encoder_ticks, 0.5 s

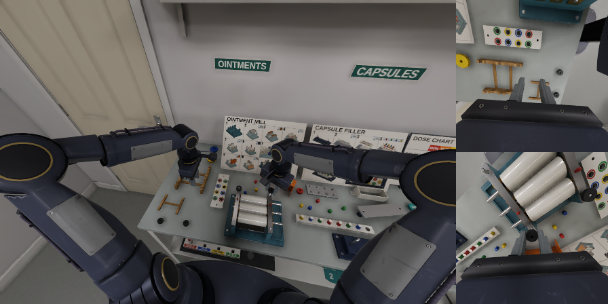R joints -6 32 19 101 -33 61 -108, 442 -97 142, 0 0 -100, 50 87 0, 24. L joints 37 22 53 108 -40 70 -57, 412 221 175, 0 0 -100, -100 0 0, 31. Torso joints 589. Base. Camera 54 16 707, 71 13 -69, 18 -98 0
1978,2412,2264,3198,1675,2744,824,24,2463,2303,2649,3273,1592,2839,1402,31,589,0,0,2048

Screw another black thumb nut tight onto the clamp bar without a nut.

1983,2423,2258,3202,1666,2728,825,0,2463,2303,2649,3273,1592,2839,1403,31,589,0,0,2048
